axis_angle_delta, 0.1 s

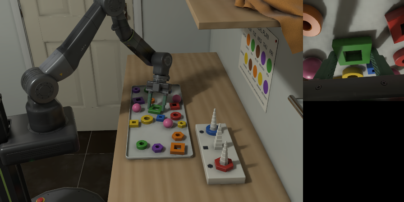R 550 29 822, -27 -35 -90, 79 -61 0, 59. Base. Camera 154 -1232 1619, 25 83 -50, 95 -30 -3

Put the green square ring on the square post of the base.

position: 0.2 -0.5 2.3; gripper: 4.6
